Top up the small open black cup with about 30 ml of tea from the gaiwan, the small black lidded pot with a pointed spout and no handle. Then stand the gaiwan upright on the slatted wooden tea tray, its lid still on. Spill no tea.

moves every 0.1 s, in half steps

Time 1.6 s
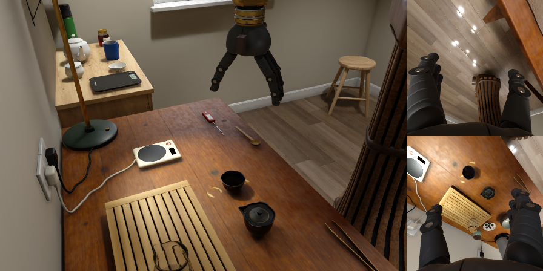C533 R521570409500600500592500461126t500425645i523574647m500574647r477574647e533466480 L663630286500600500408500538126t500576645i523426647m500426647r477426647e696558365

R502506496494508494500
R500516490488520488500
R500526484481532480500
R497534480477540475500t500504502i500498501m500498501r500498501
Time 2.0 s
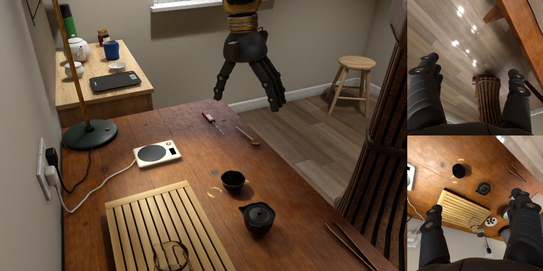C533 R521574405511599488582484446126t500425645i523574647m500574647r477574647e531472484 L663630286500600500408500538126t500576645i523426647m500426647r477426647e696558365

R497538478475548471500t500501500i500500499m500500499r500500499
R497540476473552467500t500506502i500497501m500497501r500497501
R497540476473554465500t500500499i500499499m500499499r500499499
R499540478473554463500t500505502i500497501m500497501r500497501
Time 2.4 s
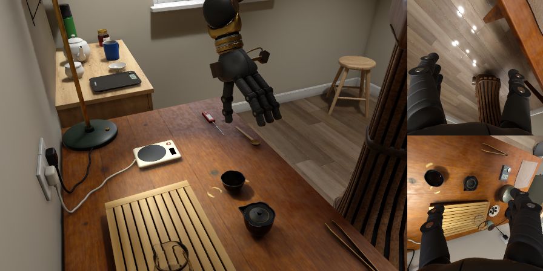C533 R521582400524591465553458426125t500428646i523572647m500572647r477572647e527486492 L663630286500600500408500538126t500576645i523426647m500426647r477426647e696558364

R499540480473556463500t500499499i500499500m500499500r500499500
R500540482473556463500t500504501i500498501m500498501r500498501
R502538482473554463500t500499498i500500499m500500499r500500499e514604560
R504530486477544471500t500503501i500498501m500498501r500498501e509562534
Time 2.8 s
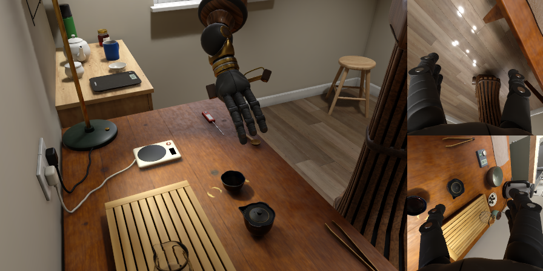C533 R521592395527570434498432427121t500430646i523570647m500570647r477570647e528507504 L663630286500600500408500538126t500576645i523426647m500426647r477426647e696558365

R502520490483532478500t500497498i500502499m500502499r500502499e504516510
R502516494488526482500t500498499i500501500m500501500r500501500e502508506
R502516496488528482500i500502499m500502499r500502499e508528518
R502522496483538478500t500503500i500499500m500499500r500499500
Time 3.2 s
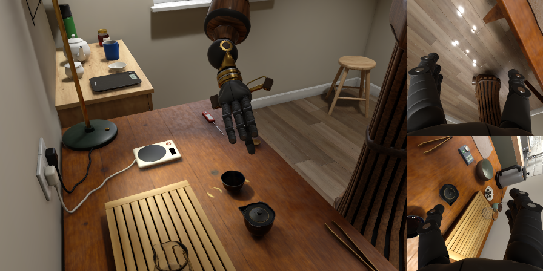C533 R521595393520559422472427438124t500429645i523571647m500571647r477571647e529511506 L663630286500600500408500538126t500576645i523426647m500426647r477426647e696558365

R502528496479550471500t500501500 L500498502
R504530496477558467500t500505502i500498501m500498501r500498501
R504528494475562467500t500499500i500498500m500498500r500498500
R504526494479560469500t500503501
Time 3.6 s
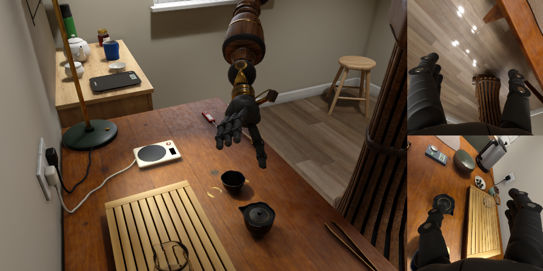C533 R521602392494542410432432472119t500431646i523568647m500568647r477568647e539534517 L663630286500600500408500538126t500576645i523426647m500426647r477426647e696558365

R506522496483556470500t500498499i500501499m500501499r500501499
R506518496483558468500t500502500i500499500m500499500r500499500
R506516496485562466500t500498499i500500499m500500499r500500499
R506516494487562464500t500503501i500498501m500498501r500498501
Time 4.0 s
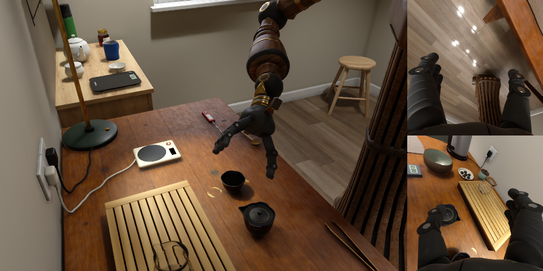C533 R521606391463538415414451515118t500432646i523568647m500568647r477568647e555555521 L663630286500600500408500538126t500576645i523426647m500426647r477426647e696558365

R508516492489562464500t500499499i500500499m500500499r500500499
R510516490491560462500t500503500i500498500m500498500r500498500
R510516488493558460500t500498499i500500499m500500499r500500499
R508518488495556460500t500504501i500498501m500498501r500498501
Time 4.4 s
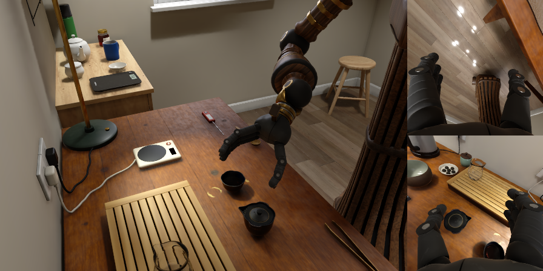C533 R523610389441547434420479557116t500433646i523567646m500567646r477567646e573576513 L663630286500600500408500538126t500576645i523426647m500426647r477426647e696558365

R510522486497554458500t500499499i500499500m500499500r500499500
R512526482499554456500t500502501i500498501m500498501r500498501
R511530478501556454500t500498499i500500499m500500499r500500499
R511532478505558454500t500503500i500498500m500498500r500498500
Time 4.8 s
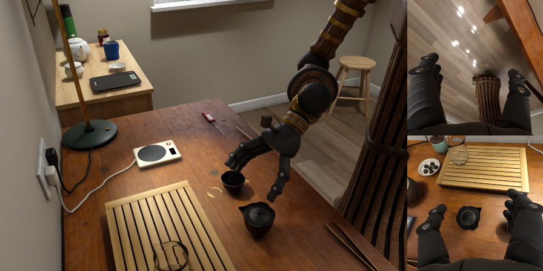C533 R525617385439568460448503585114t500433646i523565647m500565647r477565647e585588493 L663630286500600500408500538126t500576645i523426647m500426647r477426647e696558365

R511532480507558456500t500499499i500500499m500500499r500500499
R510530482509556458500t500504501i500498501m500498501r500498501
R510526484511556462500t500499499i500499500m500499500r500499500
R512516486511550468500t500502500i500498500m500498500r500498500
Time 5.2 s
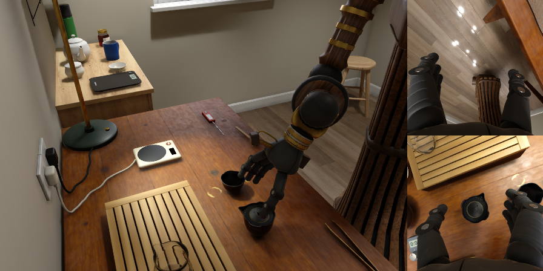C533 R528624381452587490491507599111t500435646i523564647m500564647r477564647e587590468 L663630286500600500408500538126t500576645i523426647m500426647r477426647e696558365

R514508490511542474500t500506501i500496501m500496501r500496501
R510502494510530482500t500500499i500501500m500501500r500501500
R508498496508520490500i500501500m500501500r500501500
R504498500504510494500t500497499
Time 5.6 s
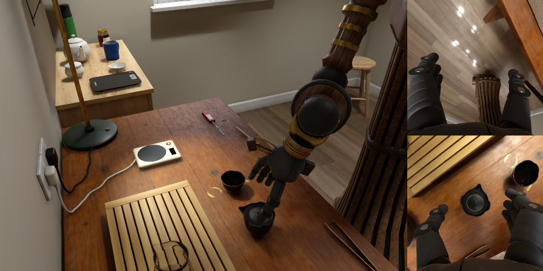C533 R530625380462592504511501599108t500437645i523563647m500563647r477563647e586587456 L663630286500600500408500538126t500576645i523426647m500426647r477426647e696558365

hold
R498498502500500500500
L500500500
hold
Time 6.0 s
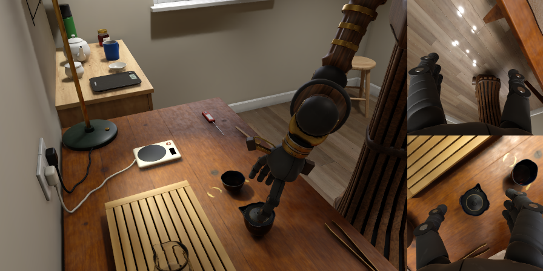C533 R530624381463593505513500599111t500435645i523563647m500563647r477563647e585587455 L663630286500600500408500538126t500576645i523426647m500426647r477426647e696558364

Rt500501500
R500506500
R500516500t500502500i500499500m500499500r500499500
R500532500t500504501
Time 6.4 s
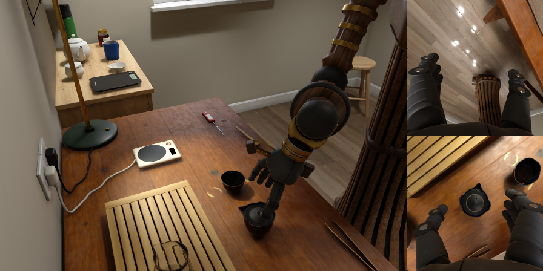C533 R530627380463593505512500599109t500436645i523563647m500563647r477563647e585587455 L663630286500600500408500538126t500576645i523426647m500426647r477426647e696558364

R500548498500502500500t500501500i500500499m500500499r500500499
R500552498t500504501i500499500m500499500r500499500
R502546498t500499500
R502536500t500504501i500497501m500497501r500497501
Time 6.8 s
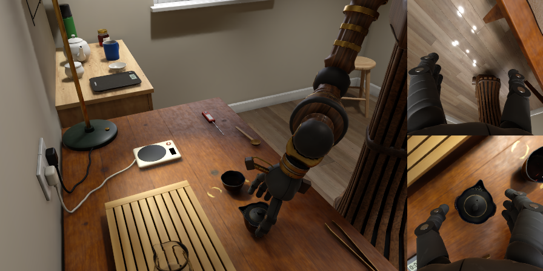C533 R530638380463593505514500599106t500438645i523562647m500562647r477562647e587588455 L663630286500600500408500538126t500576645i523426647m500426647r477426647e696558365

R502526502t500499500i500499500m500499500r500499500
R500514502t500505500i500497500m500497500r500497500
R500506500t500512501i500494501m500494501r500494501
R500500500t500498500i500500499m500500499r500500499
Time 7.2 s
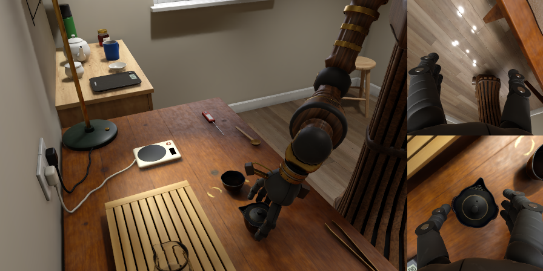C533 R530641380463593505513500599096t500444646i523558647m500558647r477558647e588588455 L663630286500600500408500538126t500576645i523426647m500426647r477426647e696558365

Rt500497499i500500499m500500499r500500499
Rt500498498i500497499m500497499r500497499
Rt500502499i500495500m500495500r500495500
Rt500504499i500494500m500494500r500494500
Rt500504500i500494500m500494500r500494500
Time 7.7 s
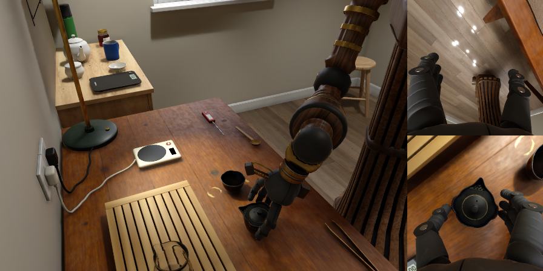C533 R530641380463593505513500599092t500443645i523554646m500554646r477554646e588588455 L663630286500600500408500538126t500576645i523426647m500426647r477426647e696558365

Ri500495500m500495500r500495500
Ri500494500m500494500r500494500
Rt500503500i500494500m500494500r500494500
Rt500504500i500494500m500494500r500494500
Rt500505500i500494500m500494500r500494500
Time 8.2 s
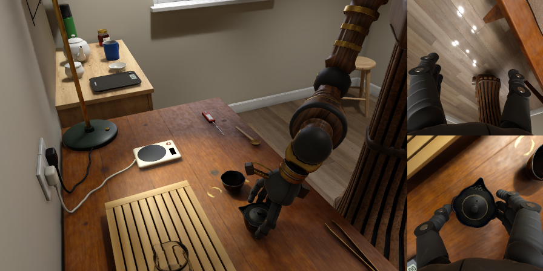C533 R530641380463593505513500599082t500446645i523546646m500547646r477546646e588588455 L663630286500600500408500538126t500576645i523426647m500426647r477426647e696558365

Rt500505500i500495500m500499500r500495500
Rt500505500i500495500r500495500
Rt500505500i500495500r500495500
Rt500499500i500495500r500495500
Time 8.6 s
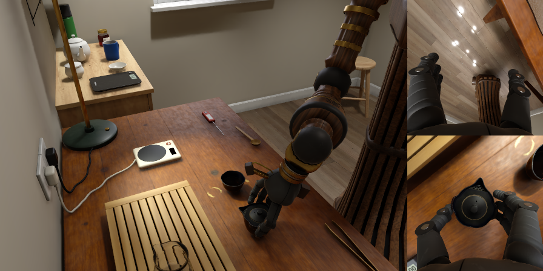C533 R530641380463593505513500599078t500450645i523540646m500546646r477540646e588588455 L663630286500600500408500538126t500576645i523426647m500426647r477426647e696558365

Rt500499500i500495500r500495500
Ri500495500r500495500
Rt500504500i500499500m500499500r500499500
Rt500513500i500496500m500494500r500496500
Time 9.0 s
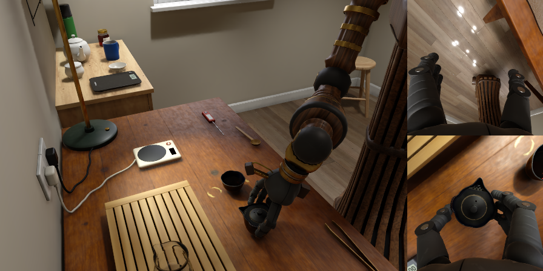C533 R530641380463593505513500599079t500449645i523537646m500546646r477537646e588588455 L663630286500600500408500538126t500576645i523426647m500426647r477426647e696558365

Rt500522498i500492499m500490500r500493499
Rt500526497i500489498m500488499r500489498
Rt500524497i500488498
Rt500524497i500486498m500486499r500487498
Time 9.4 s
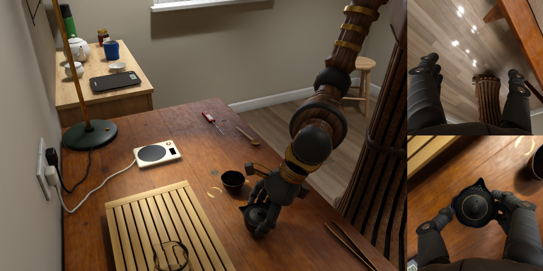C533 R530641380463593505513500599073t500453645i523537646m500545646r477537646e588588455 L663630286500600500408500538126t500576645i523426647m500426647r477426647e696558365

hold
hold
hold
hold
hold
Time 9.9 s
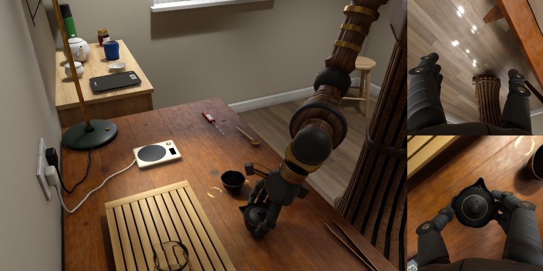C533 R530641380463593505513500599073t500453645i523537646m500544646r477537646e588588455 L663630286500600500408500538126t500576645i523426647m500426647r477426647e696558365

R500496500
hold
hold
R500490502
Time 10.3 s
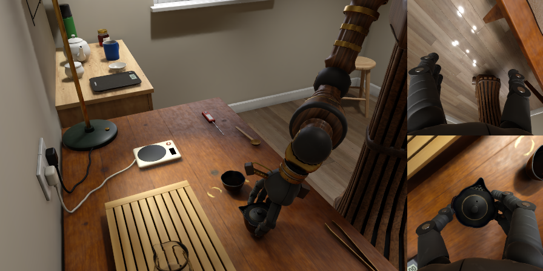C533 R530641380463593505513500599073t500453645i523537646m500544646r477537646e588588455 L663630286500600500408500538126t500576645i523426647m500426647r477426647e696558365

R500480506
R502466510
R502452516500498500500
R503446528500494498500
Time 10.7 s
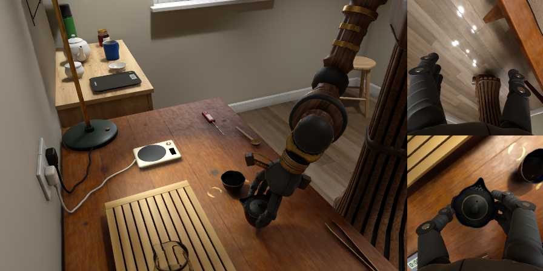C533 R530634382463593505513500599073t500453645i523537646m500544646r477537646e587588457 L663630286500600500408500538126t500576645i523426647m500426647r477426647e696558364

R503450544498488498500
R504468562498478496500
R504482576498470494500
R506492582500468492500
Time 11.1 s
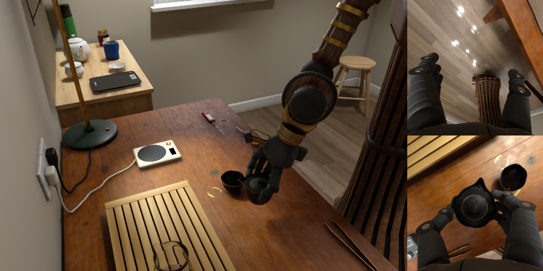C533 R531626395465594498497501600073t500453645i523537646m500544646r477537646e580588475 L663630286500600500408500538126t500576645i523426647m500426647r477426647e696558364

R506496582500468490500
R506500576500468486500
R504500570500470482500
R502500562499474480500
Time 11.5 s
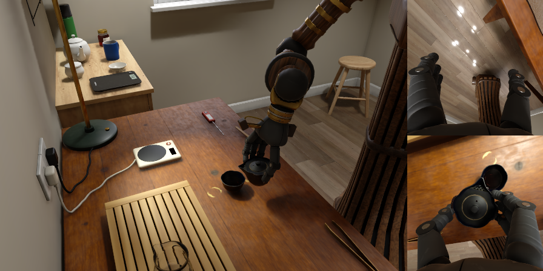C533 R533626411476597490473503596073t500453645i523537646m500544646r477537646e565576501 L663630286500600500408500538126t500576645i523426647m500426647r477426647e696558364

R501500554499480478500
R499500538502486482500
R499500522502492488500
R500500510500496494500
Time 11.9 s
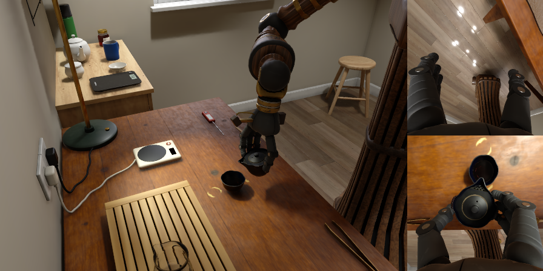C533 R533627420489599488463507593073t500453645i523537646m500544646r477537646e553561511 L663630286500600500408500538126t500576645i523426647m500426647r477426647e696558365

hold
L502498500
hold
hold
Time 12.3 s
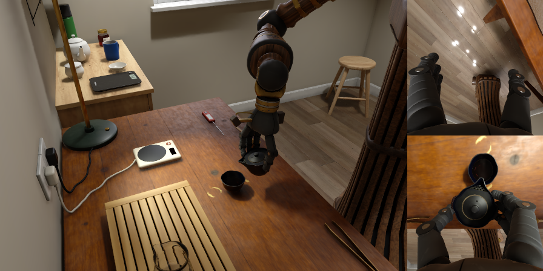C533 R533627420490599488462507592073t500453645i523537646m500544646r477537646e553560512 L663630286500600500408500538126t500576645i523426647m500426647r477426647e696558364

hold
hold
hold
hold
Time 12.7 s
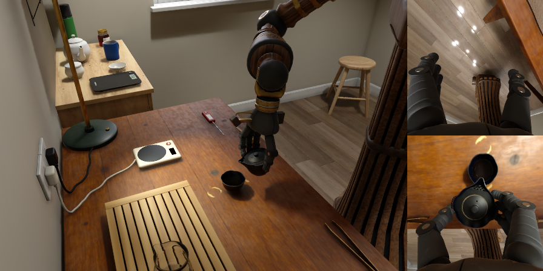C533 R533627420490599488462507592073t500453645i523537646m500544646r477537646e553560512 L663630286500600500408500538126t500576645i523426647m500426647r477426647e696558364

hold
hold
R500496500
hold
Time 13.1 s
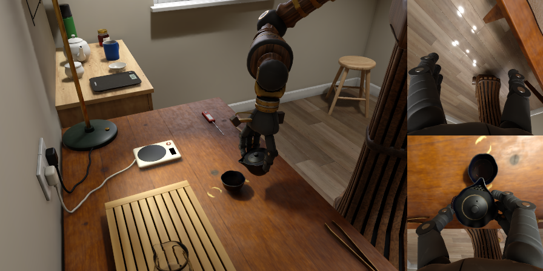C533 R533627420490599488462507592073t500453645i523537646m500544646r477537646e552560512 L663630286500600500408500538126t500576645i523426647m500426647r477426647e696558364

R500498500500500498500
R500504502502500494500
R498510502502500490500
R498518500502500482500
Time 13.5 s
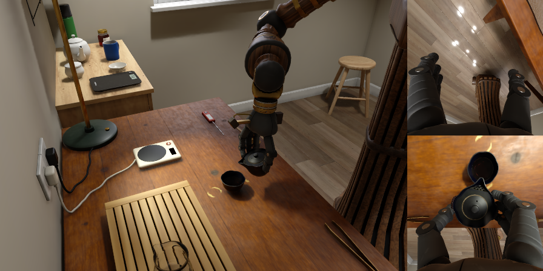C533 R533628420495599489463508592073t500453645i523537646m500544646r477537646e552561511 L663630286500600500408500538126t500576645i523426647m500426647r477426647e696558364

R498520500503500476500
R496514500503500476500
R496506500501500480500
R496500502502500482500
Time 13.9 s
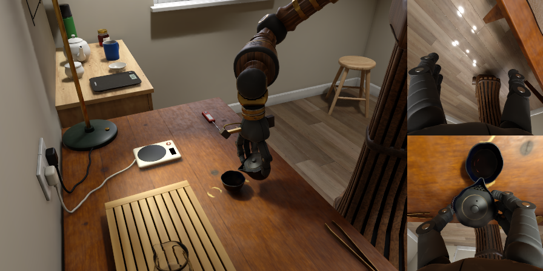C533 R532632420510599491464512593073t500453645i523537646m500544646r477537646e552562507 L663630286500600500408500538126t500576645i523426647m500426647r477426647e696558364

R496496502502500482500
R496496500502500484500
R496496500504500484500
R494494498504500482500
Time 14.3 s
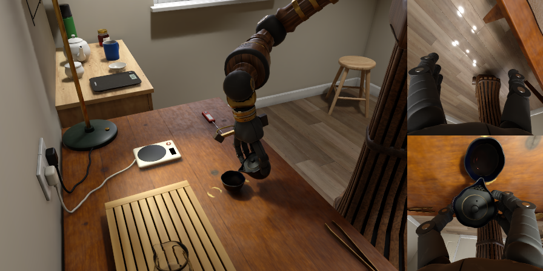C533 R532631421523597492466515593073t500453645i523537646m500544646r477537646e551563503 L663630286500600500408500538126t500576645i523426647m500426647r477426647e696558364

R494494498502500482500
R496494500502500486500
R498496500502500490500
R498496500
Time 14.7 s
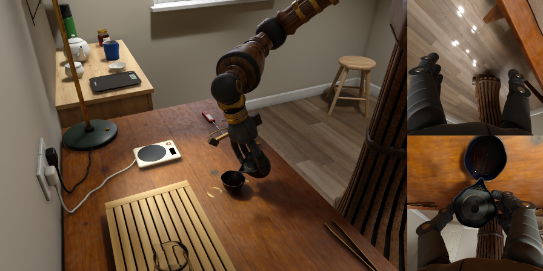C533 R531631420536593494468518593073t500453645i523537646m500544646r477537646e550564499 L663630286500600500408500538126t500576645i523426647m500426647r477426647e696558364

hold
hold
hold
hold
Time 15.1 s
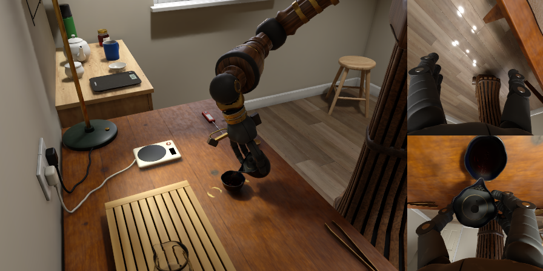C533 R531630420536593494468518593073t500453645i523537646m500544646r477537646e550564499 L663630286500600500408500538126t500576645i523426647m500426647r477426647e696558364

hold
R500500502
hold
hold
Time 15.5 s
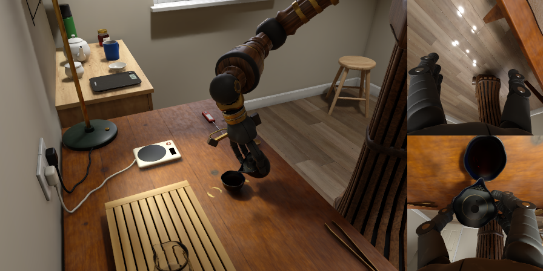C533 R531631420536593494468518593073t500453645i523537646m500544646r477537646e550564499 L663630286500600500408500538126t500576645i523426647m500426647r477426647e696558364

hold
hold
hold
hold
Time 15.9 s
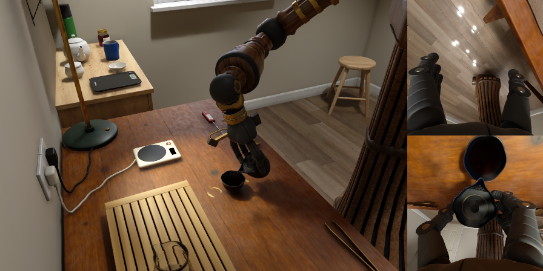C533 R531631420536593494468518593073t500453645i523537646m500544646r477537646e550564499 L663630286500600500408500538126t500576645i523426647m500426647r477426647e696558364

hold
hold
R500498500500500496500
R498496500500500492500
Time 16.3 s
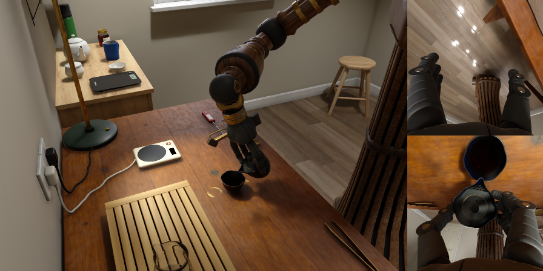C533 R531631420537593494468518593073t500453645i523537646m500544646r477537646e550564498 L663630286500600500408500538126t500576645i523426647m500426647r477426647e696558364

R496494500500500490500
R496494500502500490500
R496496500502500490500
R496496500502500488500
